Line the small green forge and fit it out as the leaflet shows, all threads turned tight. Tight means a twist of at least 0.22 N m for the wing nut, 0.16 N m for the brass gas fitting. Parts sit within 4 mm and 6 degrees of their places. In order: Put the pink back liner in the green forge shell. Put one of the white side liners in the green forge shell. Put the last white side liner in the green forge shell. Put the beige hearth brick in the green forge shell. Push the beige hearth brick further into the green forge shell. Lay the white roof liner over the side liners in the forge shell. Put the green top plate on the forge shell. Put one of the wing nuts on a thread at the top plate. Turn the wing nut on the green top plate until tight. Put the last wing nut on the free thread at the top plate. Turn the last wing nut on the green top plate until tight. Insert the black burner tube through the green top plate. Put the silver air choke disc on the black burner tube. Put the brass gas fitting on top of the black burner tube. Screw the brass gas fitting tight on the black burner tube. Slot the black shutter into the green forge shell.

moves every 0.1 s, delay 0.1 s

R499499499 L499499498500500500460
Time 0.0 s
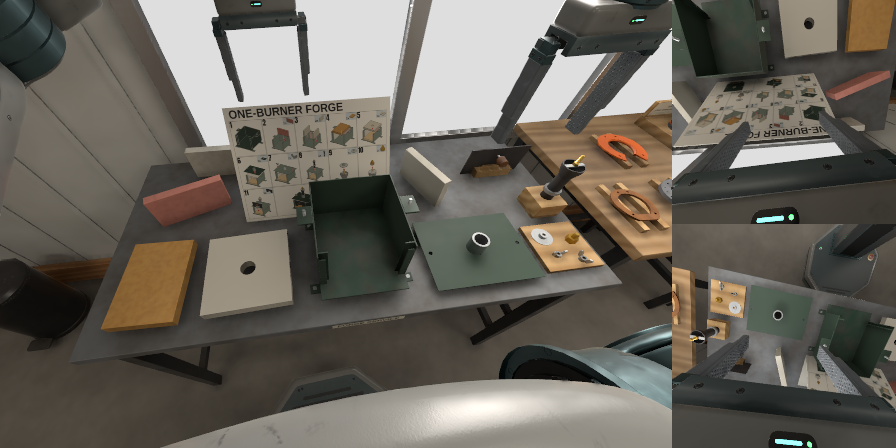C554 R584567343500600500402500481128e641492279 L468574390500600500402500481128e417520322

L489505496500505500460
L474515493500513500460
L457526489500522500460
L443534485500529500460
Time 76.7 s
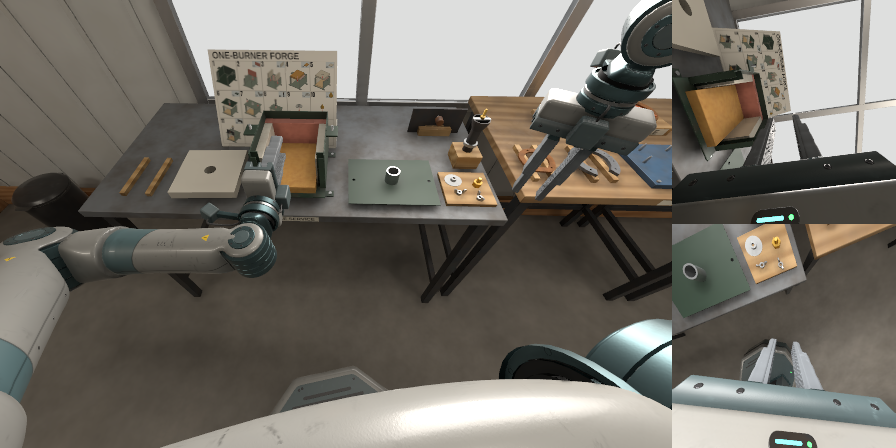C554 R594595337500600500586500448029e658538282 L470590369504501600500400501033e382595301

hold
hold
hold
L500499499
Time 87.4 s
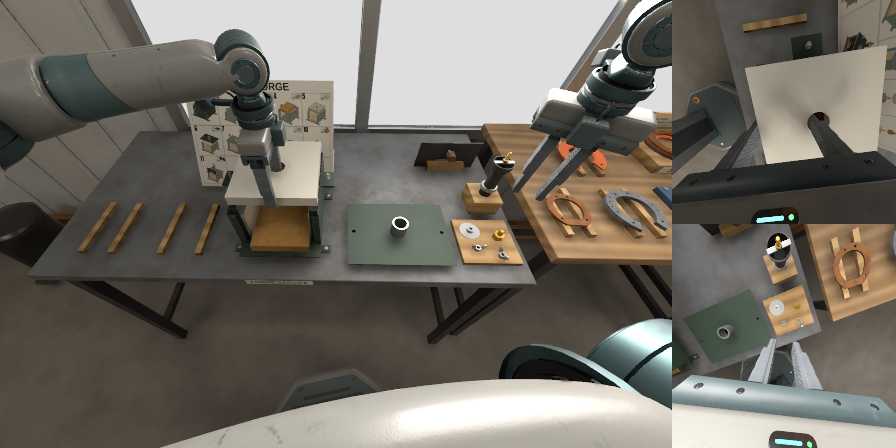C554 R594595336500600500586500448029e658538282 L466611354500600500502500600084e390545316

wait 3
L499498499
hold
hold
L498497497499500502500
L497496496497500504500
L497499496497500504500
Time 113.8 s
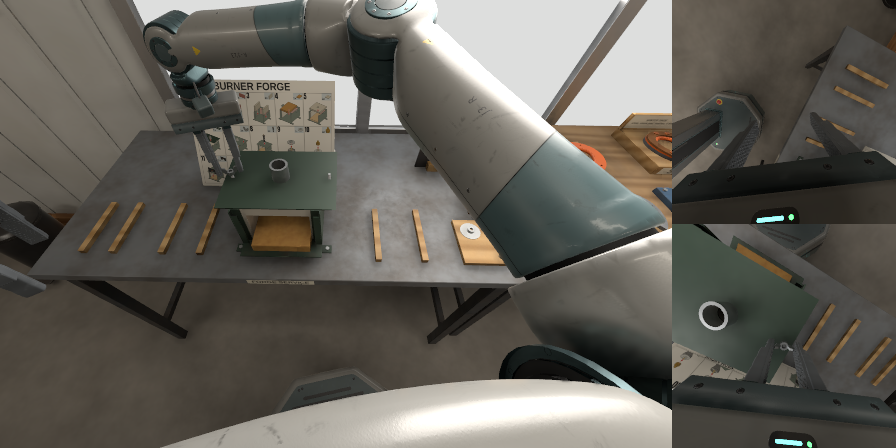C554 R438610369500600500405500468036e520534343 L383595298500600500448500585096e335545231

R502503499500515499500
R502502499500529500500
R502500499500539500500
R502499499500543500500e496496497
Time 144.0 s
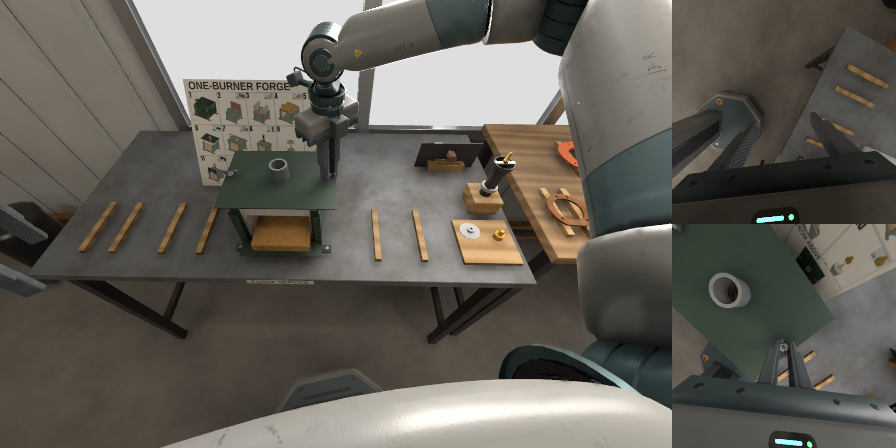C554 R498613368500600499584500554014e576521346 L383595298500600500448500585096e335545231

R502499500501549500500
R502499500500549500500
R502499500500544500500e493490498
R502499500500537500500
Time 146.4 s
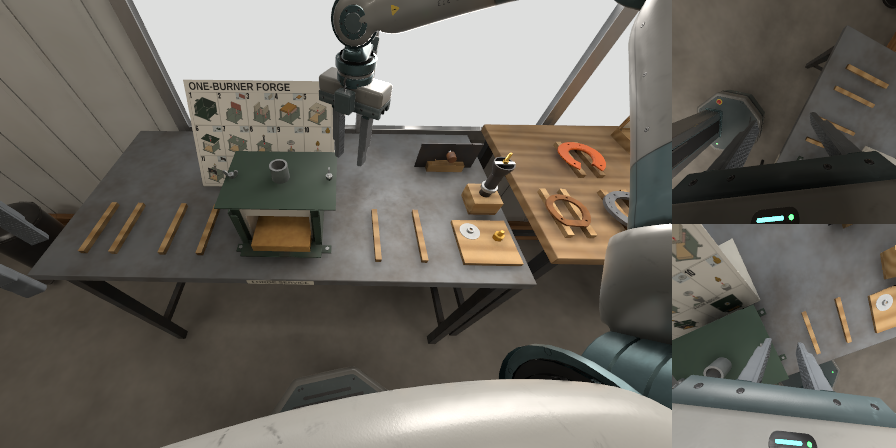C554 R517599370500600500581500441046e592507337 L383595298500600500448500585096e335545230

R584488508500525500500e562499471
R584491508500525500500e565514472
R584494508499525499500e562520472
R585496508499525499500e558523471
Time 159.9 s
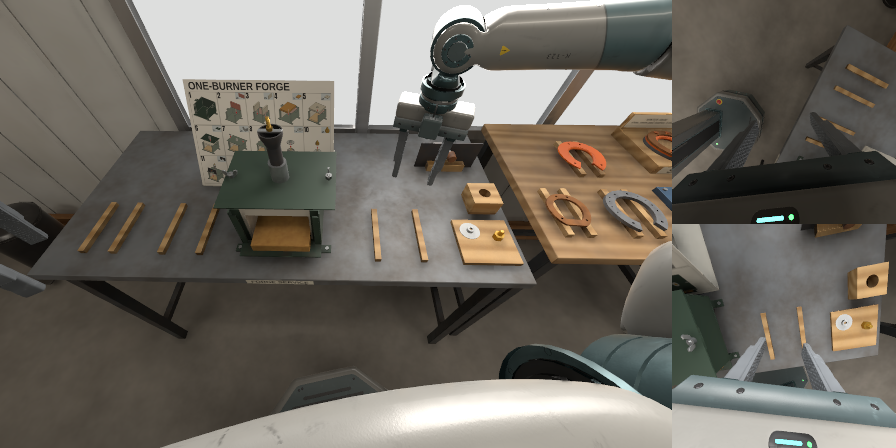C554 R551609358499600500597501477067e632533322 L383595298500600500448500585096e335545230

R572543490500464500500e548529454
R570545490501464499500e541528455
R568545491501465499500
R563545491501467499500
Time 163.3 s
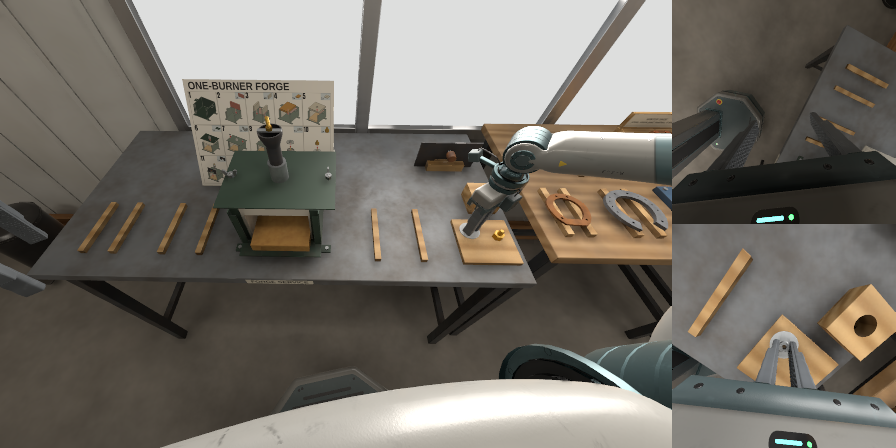C554 R594649353500600500585500552017e652552298 L383594298500600500448500585096e335545231

hold
R500494499e499496501
R497488500e498494501
R484478501500498500500e494491510
R468470503500495500500e488489520
R451459504500492500500e481484530
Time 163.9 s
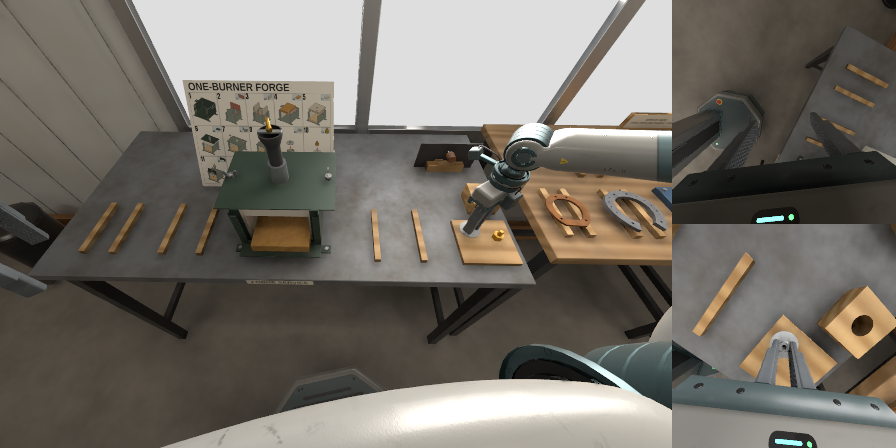C554 R591645353500600501585500553017e651550300 L383595298500600500448500585096e334545231

R441453505500490500500e473479538
R436449506499489500500e465475544
R434448506499489500500e462472544
R433447506500489501500e457469543
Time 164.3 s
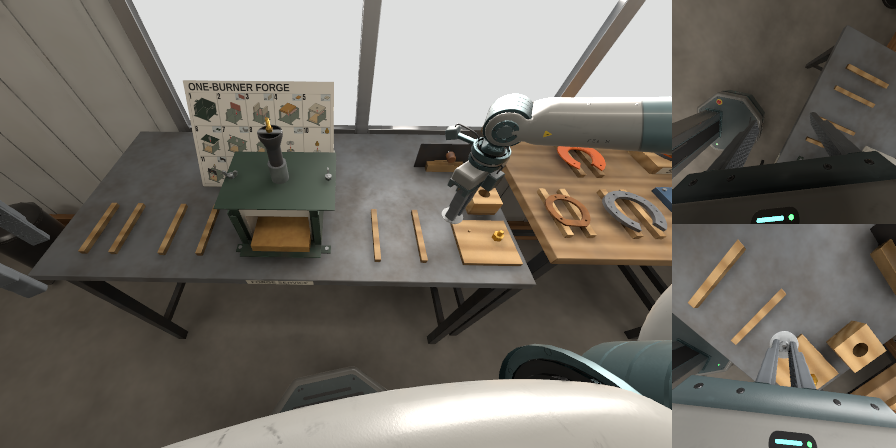C554 R572630356500600500578500563017e641542314 L383595298500600500448500585096e335545231

R433448505500489501500e453471542
R432449505500489500500e450469540
R432449505500489500500e446469538
R432449506500490500500e442468535
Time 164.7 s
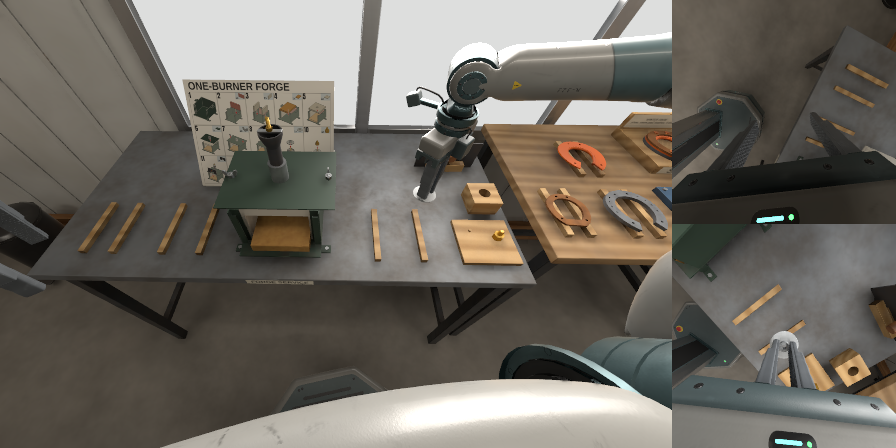C554 R549612358500600500569500572017e625531327 L383595298500600500448500585096e335545231

R432449506500490501500e442468530
R432450506500489501500e440469526
R432451506500489501500
R432451505500489500500
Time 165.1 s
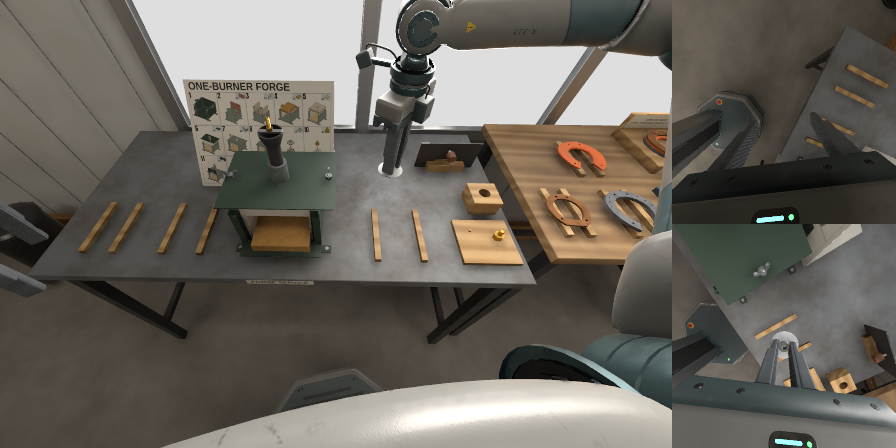C554 R526595360500600500560500580017e605520337 L383595298500600500448500585096e335545231

R431451505500489500500
R430452506501489500500
R430454506501489501500e430476509
R432458506501490501500e430479505
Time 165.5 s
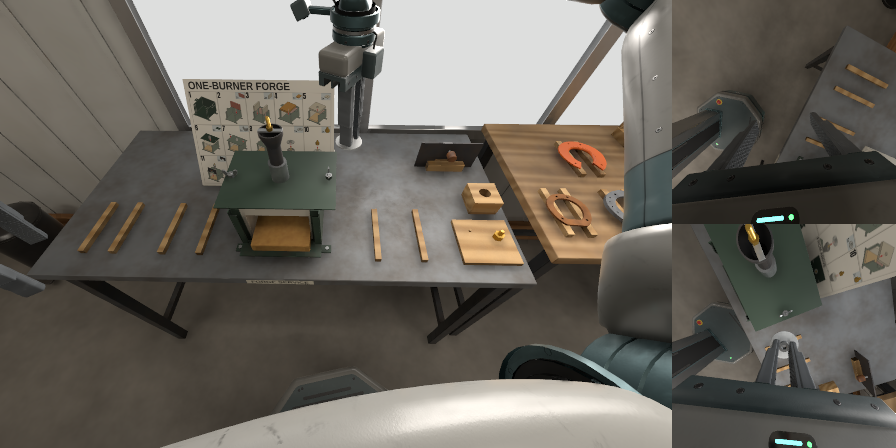C554 R502579363501600500549500587017e582511342 L383594298500600500448500585096e335545231

R435463505500490501500e432483502
R444476505500492501500
R455489504501493501500
R473497502501496501500
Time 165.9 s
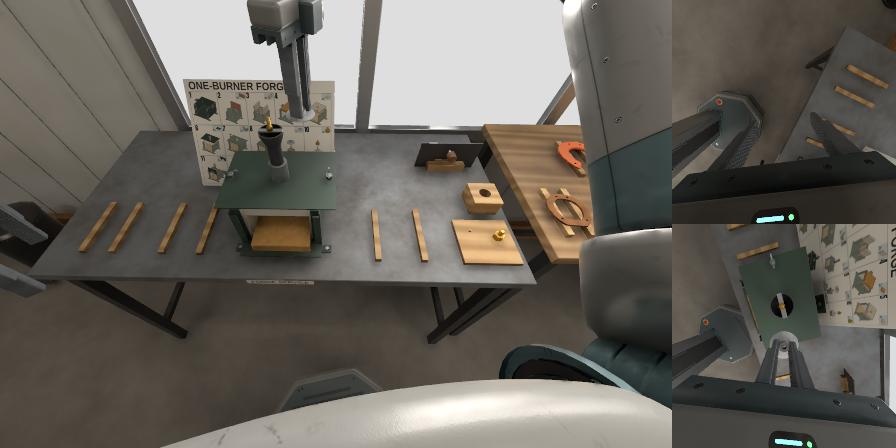C554 R481568365500600499539500592017e561507342 L383595298500600500448500585096e335545231

hold
R498499500
hold
hold
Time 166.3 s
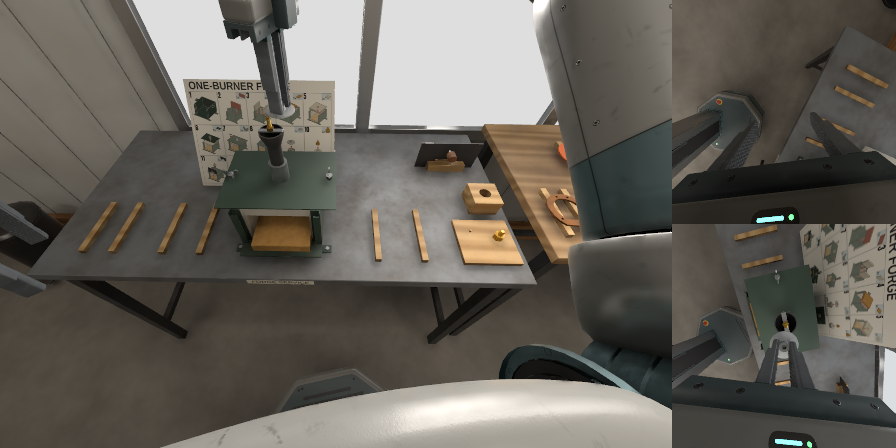C554 R476568365500600500536500593017e558507343 L383595298500600500448500585096e335545231

hold
hold
hold
R503499499
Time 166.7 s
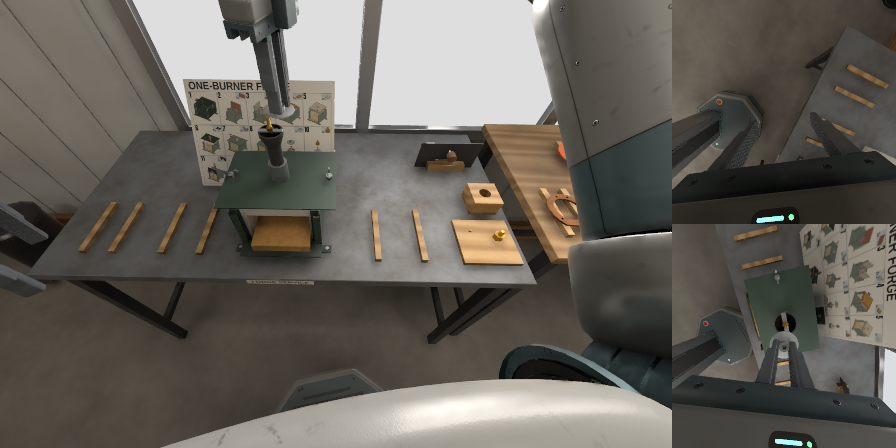C554 R476568366500600500536500593017e558507343 L383595298500600500448500585096e335545231

hold
hold
hold
hold
R494501501
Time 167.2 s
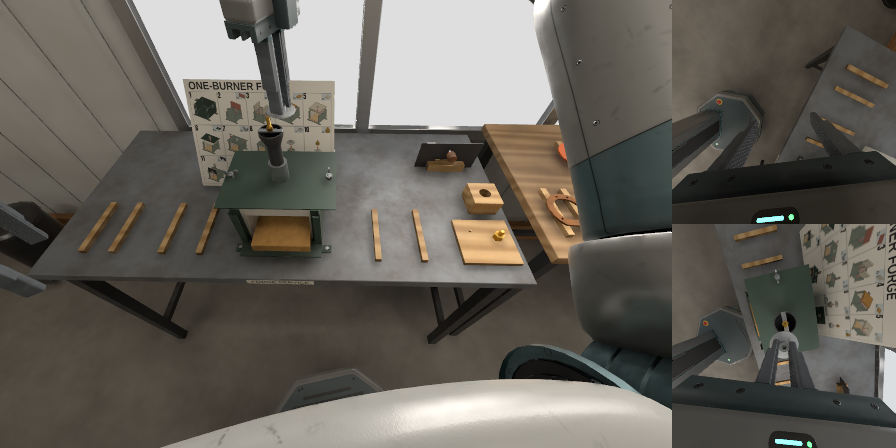C554 R476568366500600500536500593017e558507343 L383595298500600500448500585096e335545231

R487503503500500501500
R481504505501500501500
R481505506
R486506504501500501500
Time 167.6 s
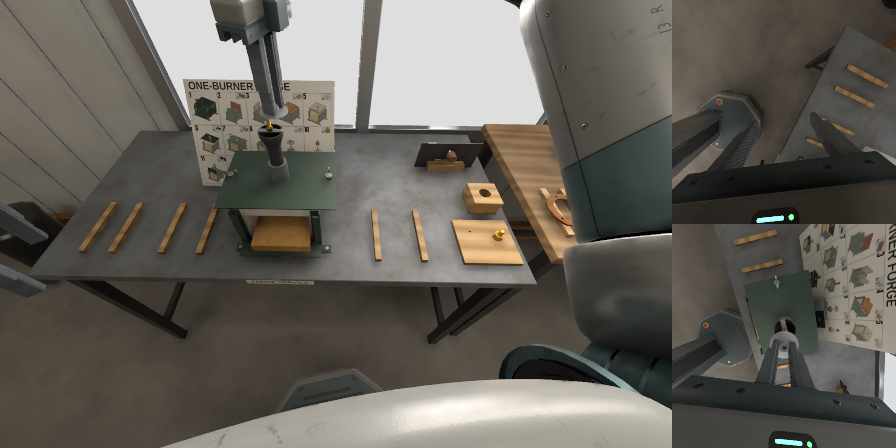C554 R471570367499600500537500593017e553508343 L383595298500600500448500585096e335545231

R493507502
R498507500
R501506499
R501506499
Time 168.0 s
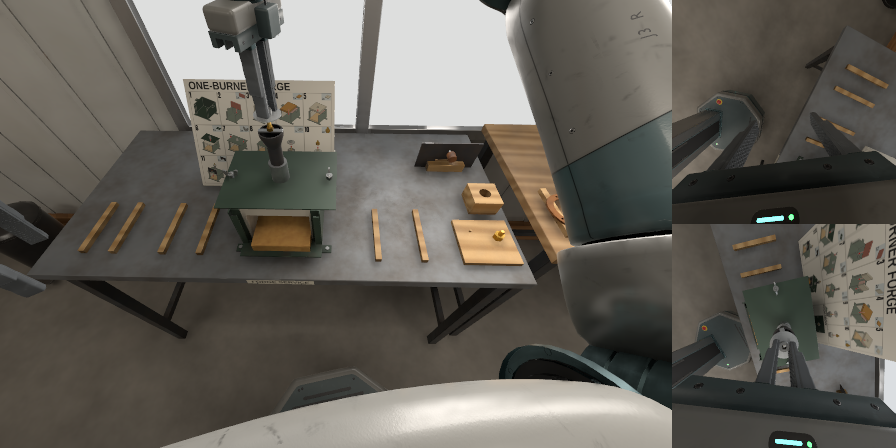C554 R468572368499600501537500593017e551510343 L383595298500600500448500585096e335545231

R501505499
hold
hold
hold
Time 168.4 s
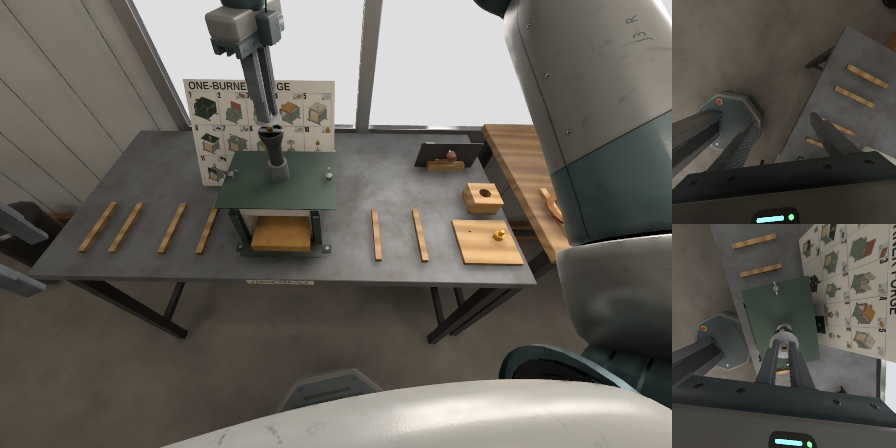C554 R468574368498600501537500593017e552511344 L383595298500600500448500585096e335545231

R502504499
R502508499
R502512499
R501512499
R501508499
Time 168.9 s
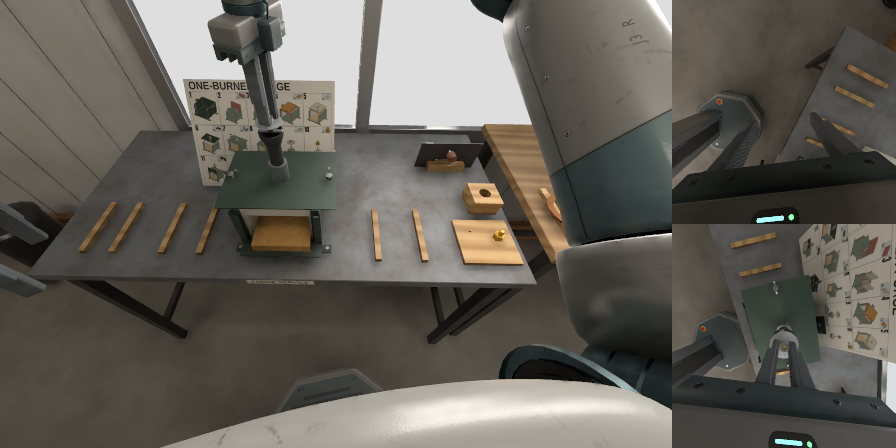C554 R468577368498600501537500593017e552513345 L383595298500600500448500585096e335545231

hold
hold
hold
R501500499500500500519 L513496510498488494484
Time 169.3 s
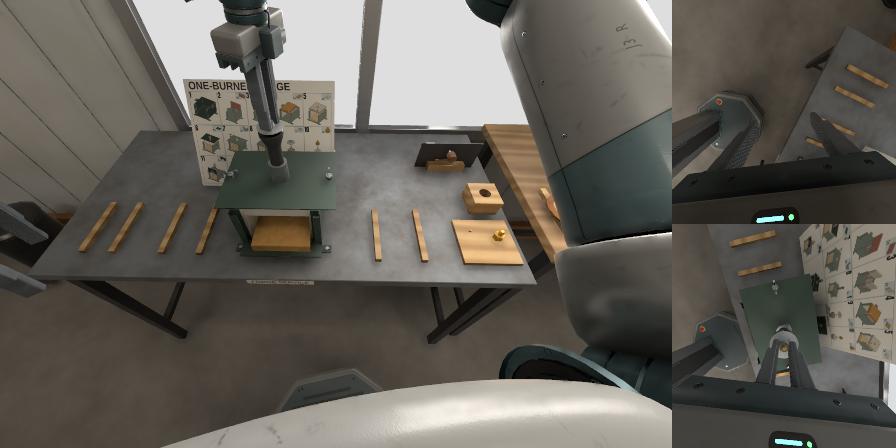C554 R468578368498600501537500593017e552513345 L383595298500600500448500585096e335545231

R502497499 L525493522497476488500
R502483499 L535490531494467484500
R504468499500499501500 L538489534492465483500
R516467497500496501500 L539488534490465482500
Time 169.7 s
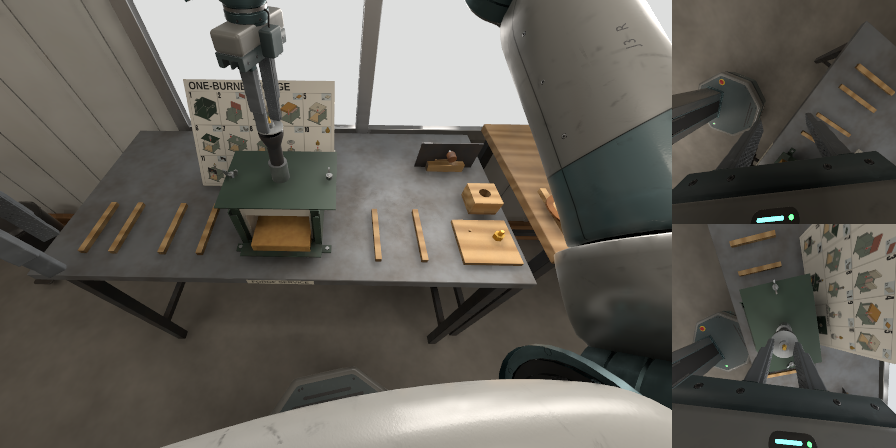C554 R469576368499600501537500593036e552511344 L391593305513599497428512568080e337543240

R533479494500492500500 L539488533489465482500e507495532
R552500492500487500500 L540488533487466482500
R564516491500484500500 L540488534485466482500
R570527490500483500500e568518501 L540489535483467482500
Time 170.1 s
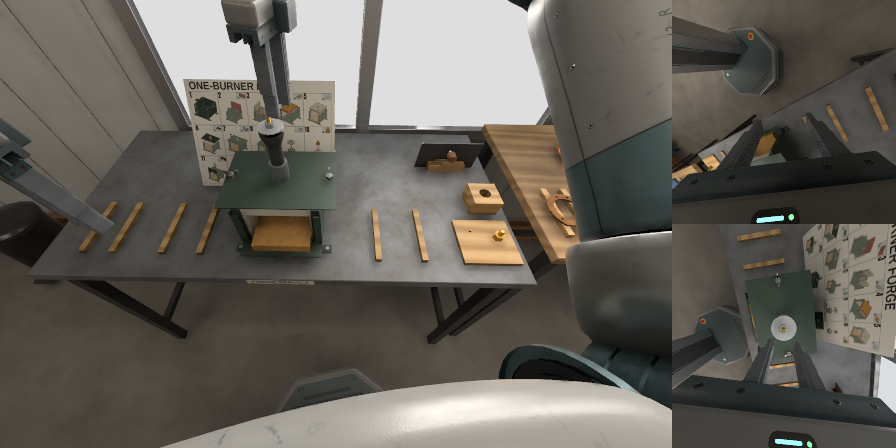C554 R480570366498600501527500596036e567511344 L404589317536593494412536532080e339542251

R571532489500483499500e569520497 L539489535481468481500
R571535488500483499500e567523494 L538488535480469482500
R570536488499482499500e566526491 L537488534478470482500
R570537488499482499500 L538488534477472482500
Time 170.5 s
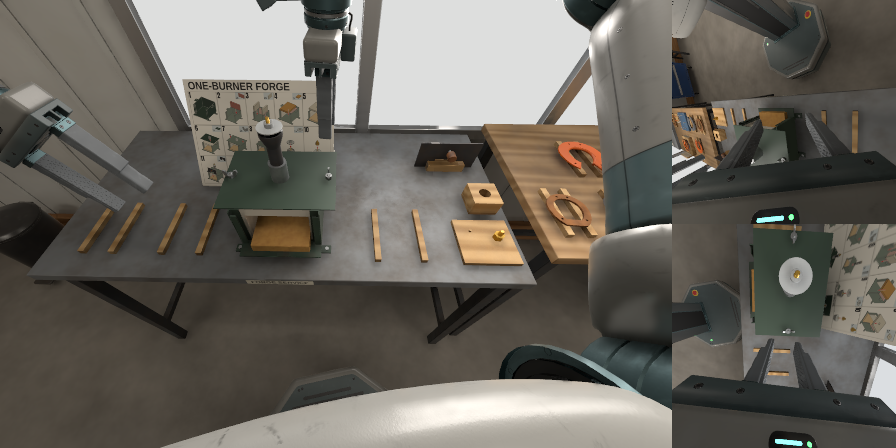C554 R503581363498600501507499600036e590518342 L417585329558581491418556488080e342543260

R570537489499482499500 L538489535475473482500
R570537489500483499500 L538490535473475482500
R570538489500483499500 L537490535472476482500e515509532
R570537489500483499500 L537490535471477482500
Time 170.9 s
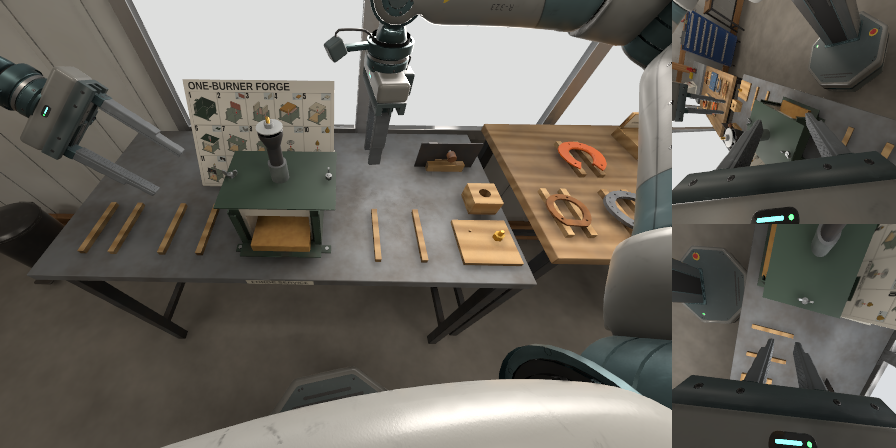C554 R526594359498600501486499599036e612528335 L429582341576564489441561447080e346546271

R570537489499482499500 L537490536471478483500e516517530
R569537489499482499500 L537492536469480483500
R569537489500482499500e552526459 L536493536468481482500e521543530
R569537489500482499500e550524456 L535496536467483482500e523552530
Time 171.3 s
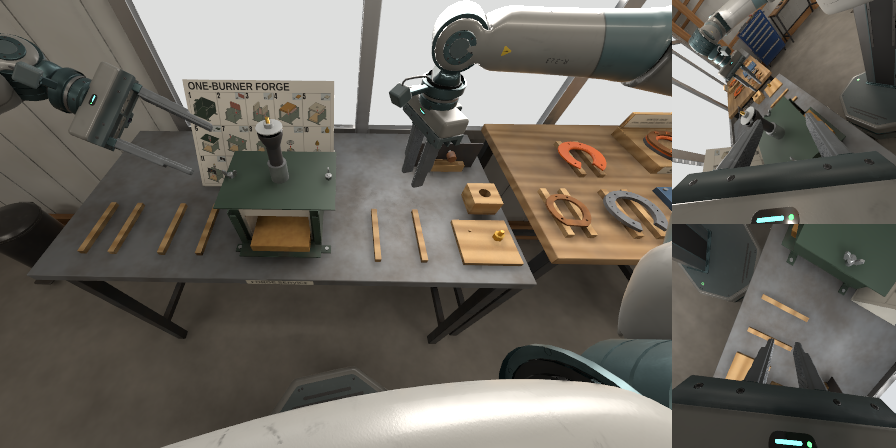C554 R550607356499600500465500594036e632538323 L441579354589544491469545416080e352553281

R570536489500483499500e547522452 L533500535467484482500e525560526
R570535489500483499500e543522451 L529506531469486482500e524558519
R570534489500483499500e539521449 L523511525472488484500e522554513
R570533489500482499500e535519448 L514510515480492489500e516539507
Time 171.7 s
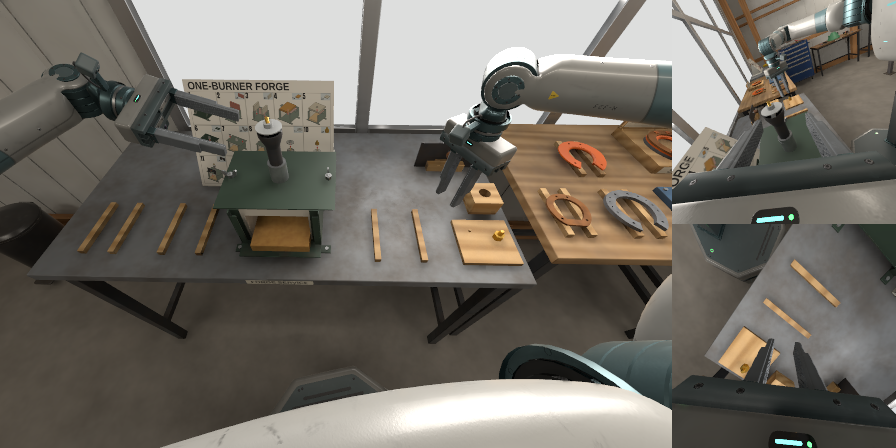C554 R573620353499600500447500585036e648546305 L452580365597522495492513401080e359572288

R570532489501482499500e531517448 L507506506e509521503
R568530489501483499500 L502501501497498498500
R565527489501484499500
R556522491500486499500
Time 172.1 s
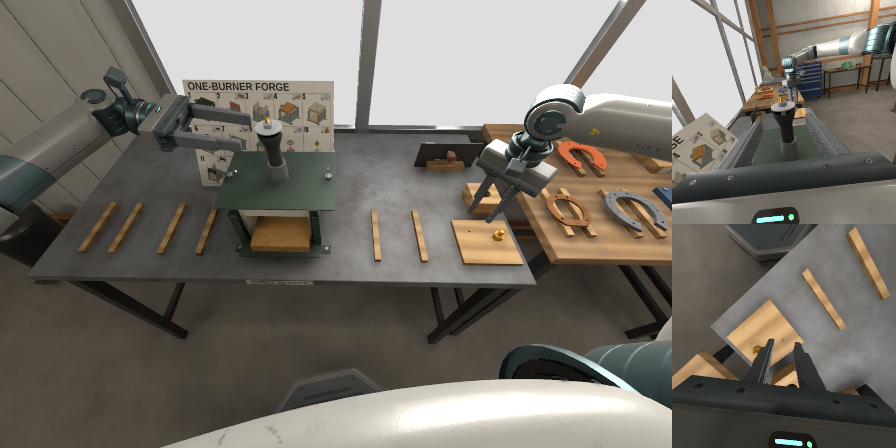C554 R597631349499600500431499572036e658551287 L455582368599514498498500400080e361577289

R545516493500489499500
R528509495500493499500
hold
hold
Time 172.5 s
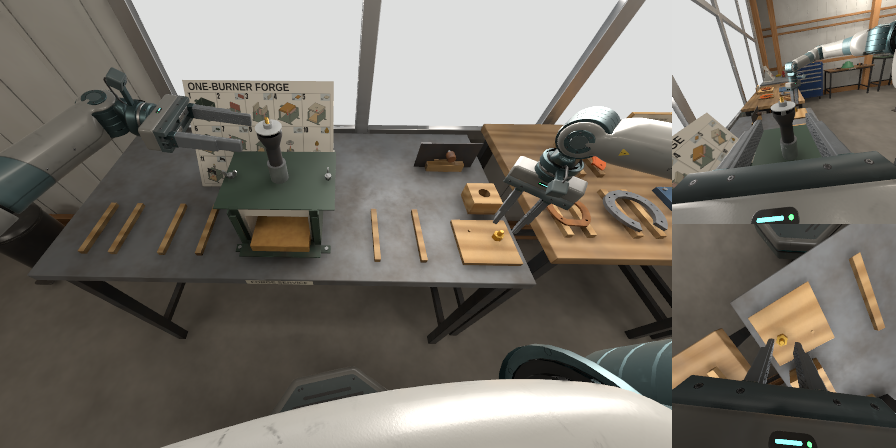C554 R611637347500600500422500563036e661553279 L455582368599514498498500400080e361577289

R500499499
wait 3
R499498499
R498498499 L498499498
hold
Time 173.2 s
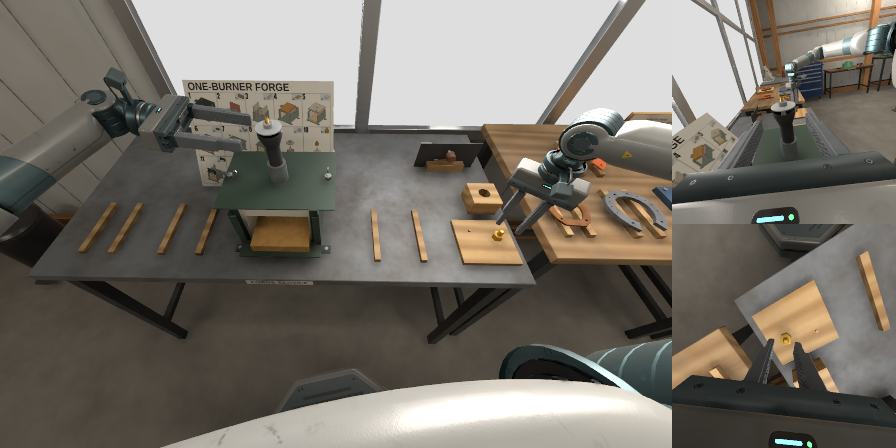C554 R612637347500600500422500563036e661553279 L455582368599514498498500400080e361577289

R498498499
hold
hold
hold
R499513500500503500506 L510501498e506509504
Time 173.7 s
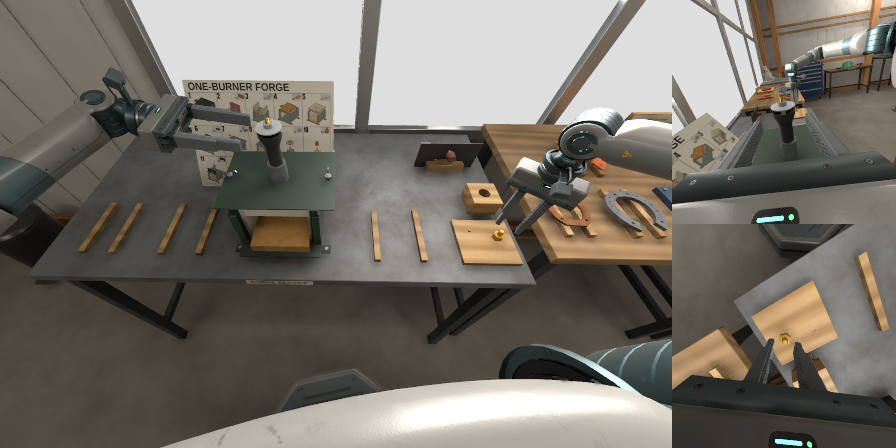C554 R611637347500600500422500563036e661553279 L454582368599514498498500400080e361577289

R498527501500505500500 L522502498e511515507
R499536501500505500500 L531504498e515520509
R500533501 L534503499500500499500e517521510
R500522499 L533504499e518522510
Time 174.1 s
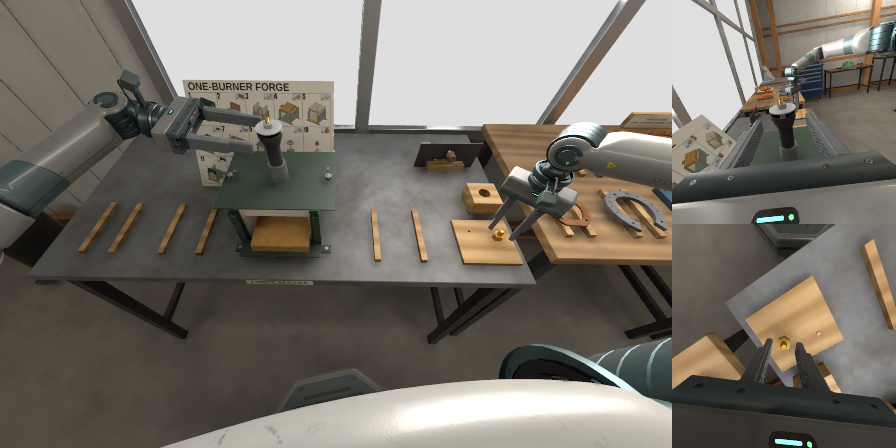C554 R611647348500600500425500566042e659554282 L463584368599514498498500400080e364583291

L532503497e518522509
R499502499 L522502498e514516507
hold
hold
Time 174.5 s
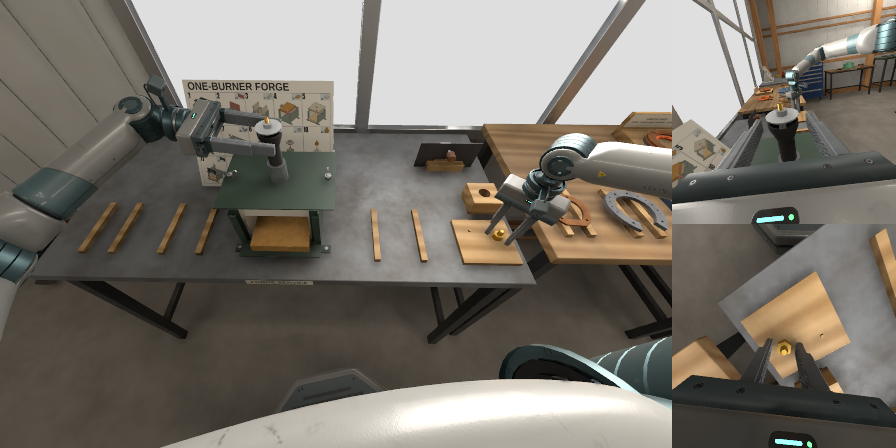C554 R611650348500600500425500567042e659555283 L472585368599514498498500400080e369588293

hold
hold
R500499499500500500460 L499499498500500500460
R500499499500501500460 L499499498500500500460
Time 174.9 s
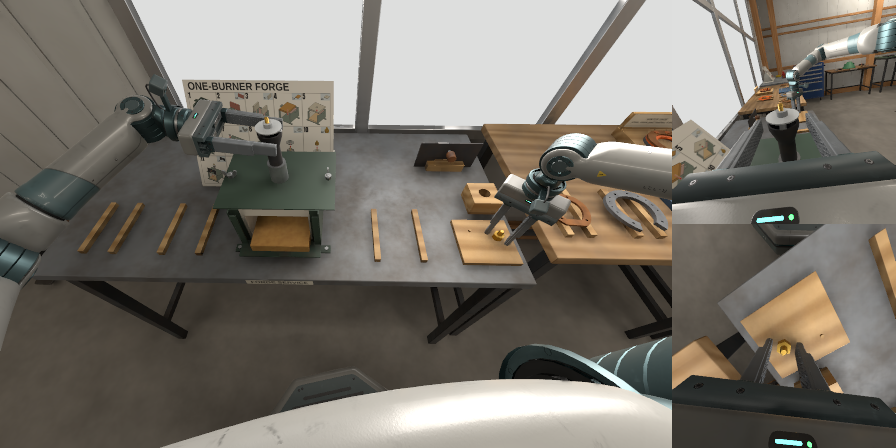C554 R611650348500600500425500567026e659555283 L472585368599514498498500400075e369588293

R500499499500501500474 L499499499500500500460
L499499499500500500460
L499499499500500500490
L499499499500500500490
L499499499500500500490
hold
hold
R499499499
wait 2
R499494499
R496488499500499500500
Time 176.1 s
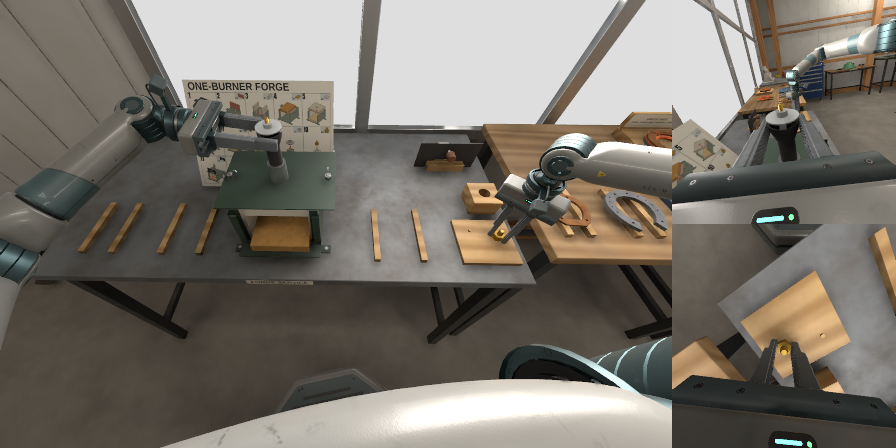C554 R611650348500600500426500567026e659555283 L472585368599514498498500400051e369588293

R483479502501495500500
R467471504501490500500
R450464506500486500500e487491533
R440458508500483500500e480487542
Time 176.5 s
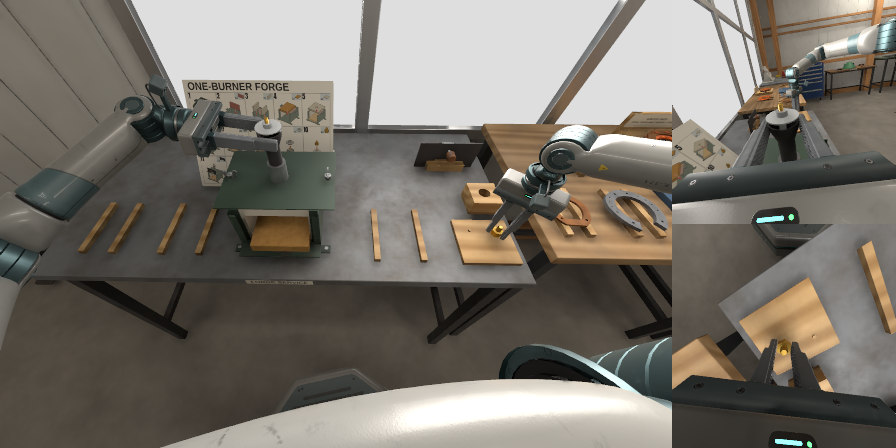C554 R604643349500600501422499562026e657553287 L472585368599514498498500400051e369588293

R434455508500481500500e475484548
R431454508500480500500e471481551
R431453508500480500500
R431453508499480500500
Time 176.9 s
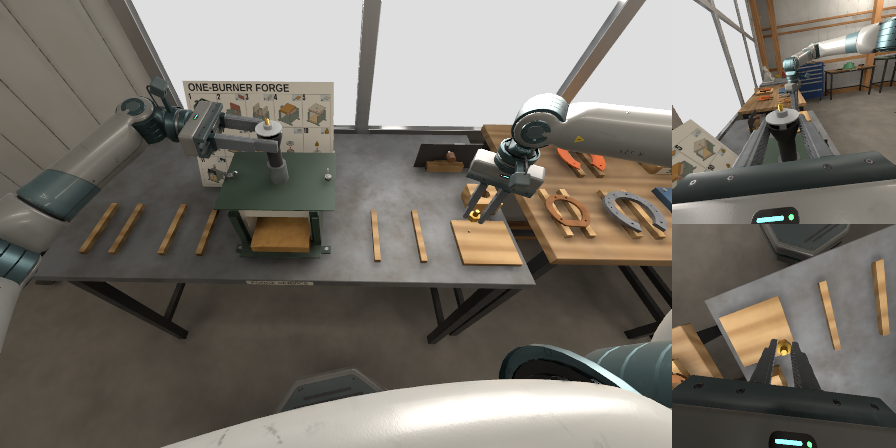C554 R583629352500600501410500543026e649547303 L472585368599514498498500400051e369588293

R431453508499480500500
R430454508500480500500
R430455508500481501500e449473548
R430455508500481501500e446472545
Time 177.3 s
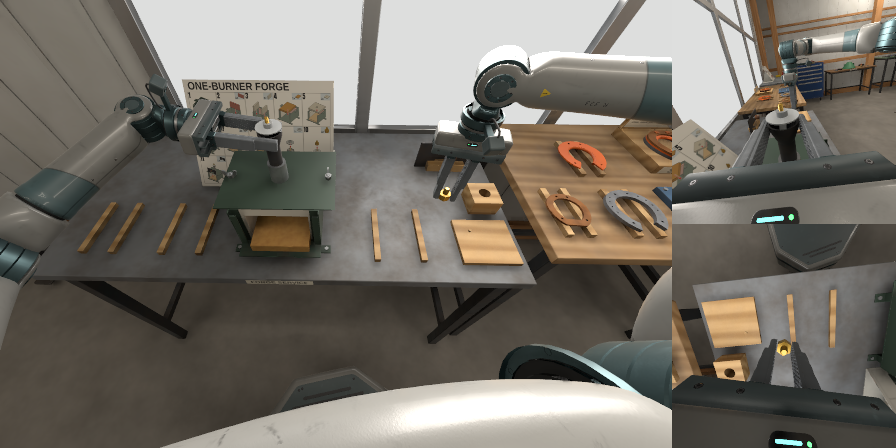C554 R559613355500600500402500521026e634539321 L472585368599514498498500400051e369588293

R430455508500481501500e443469541
R430455508500480500500
R430456508500480500500
R430456508500480500500
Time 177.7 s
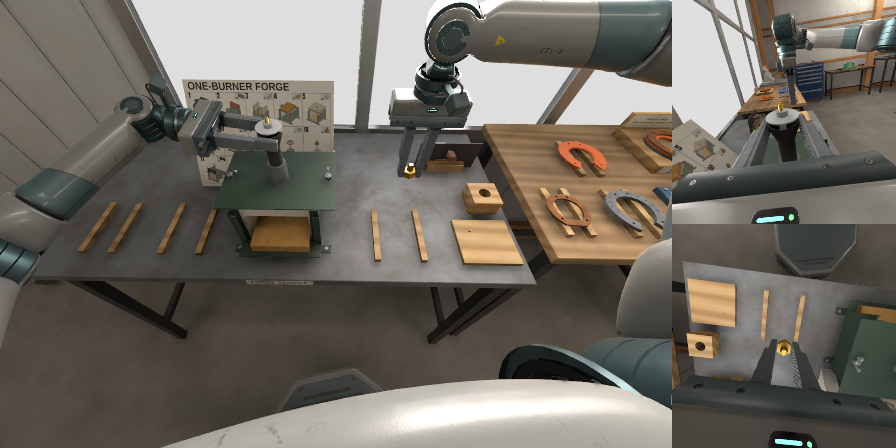C554 R536598358500600500400500498026e614529334 L472585368599514498498500400051e369588293

R430456509501481501500
R430457509501481501500e432476522
R430458508501480500500e430476518
R429458508500480500500e427477514
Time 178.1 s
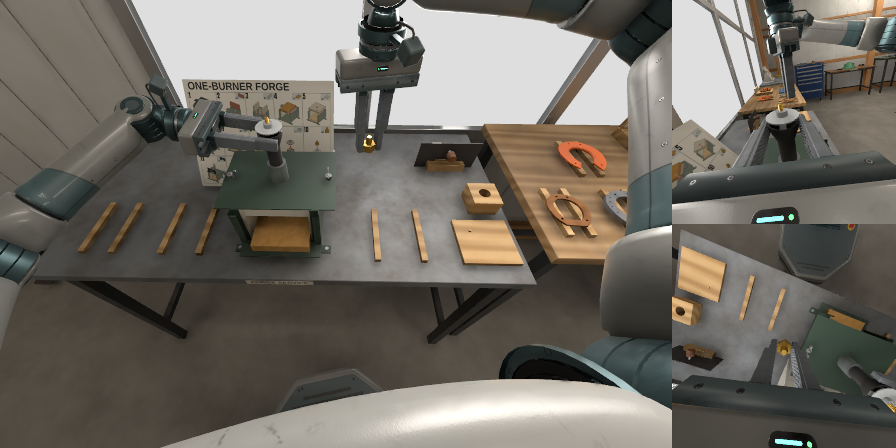C554 R512583362500600500403500475026e591520342 L472585368599514498498500400051e369588293

R428459508501480500500e426480510
R428461509501481501500e425483506
R430464509501481501500e425485502
R433469508501482501500
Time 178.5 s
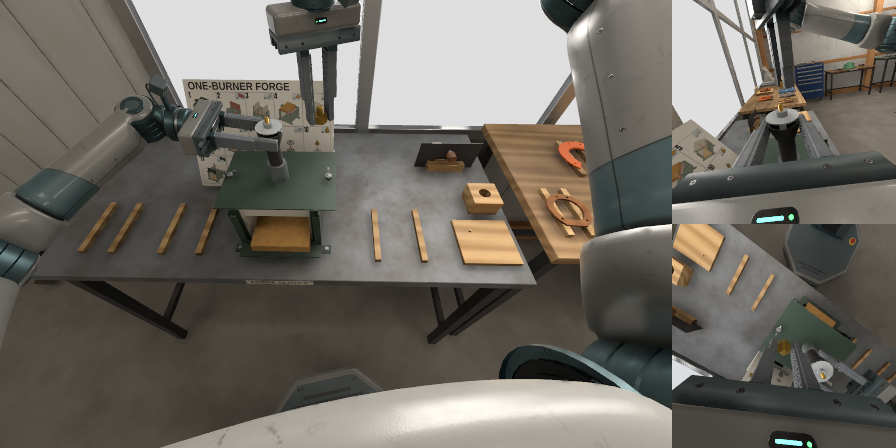C554 R488570365500600500411500454026e566513344 L472584368599514498498500400051e369588293

R443481506501485500500
R455492505501488500500
R473498503
R488500501500496501500
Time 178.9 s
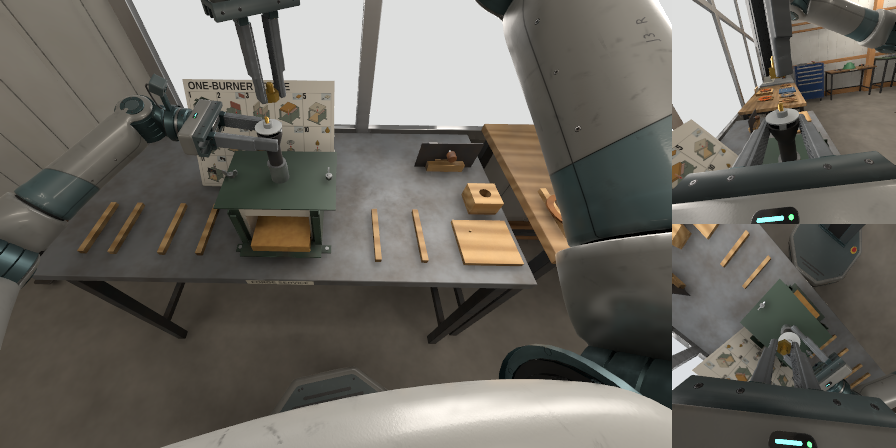C554 R469564368501600500421501439026e548512344 L472584368599513498498500400051e370588293

hold
hold
hold
hold
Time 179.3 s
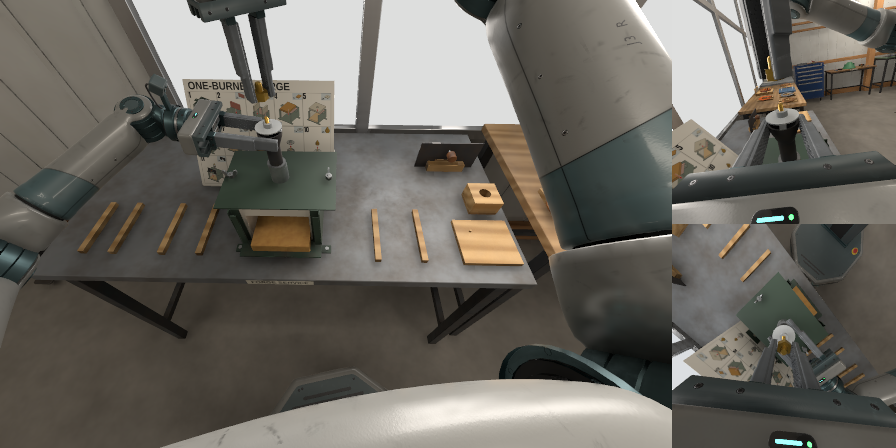C554 R467564368500600500422500437026e547512344 L472584368599514498498500400051e369588292

hold
R502499499
R503499499
R504499499
R503499499
hold
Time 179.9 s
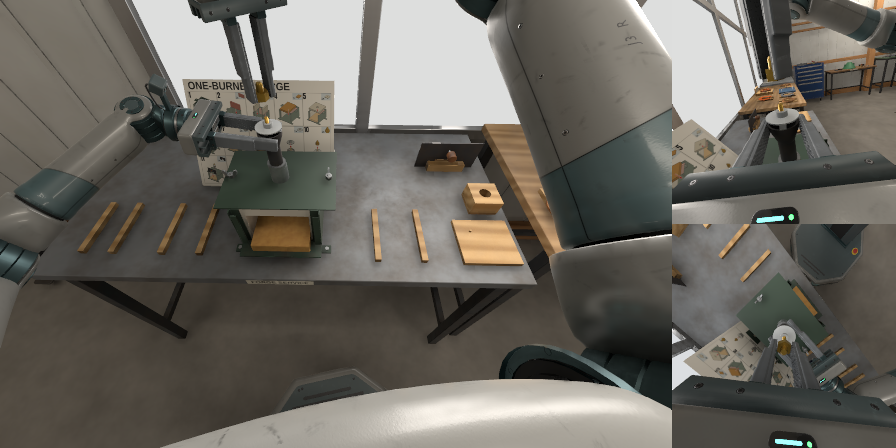C554 R468564368500600500422500437026e548512344 L472584368599514498498500400051e370588293

hold
R501506499
R501514498
R501520498500499500500
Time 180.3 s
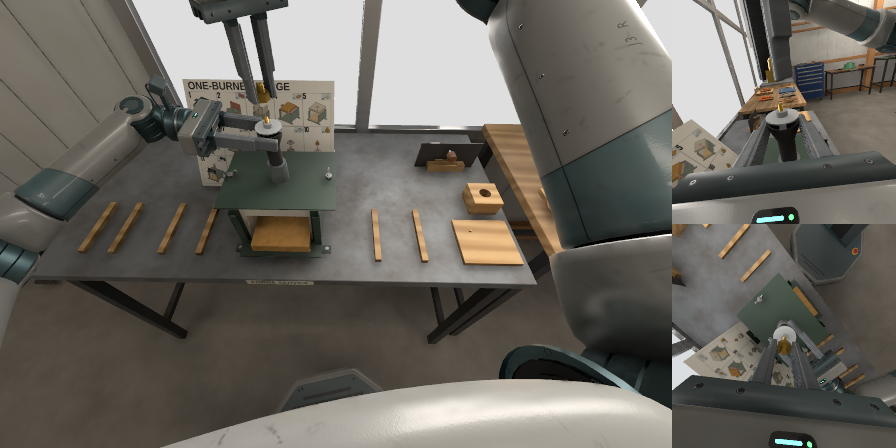C554 R468566368500600500422500437026e548513344 L472584368599513498498500400051e370588293

R501520497
R500515498
R500511498
R501507498
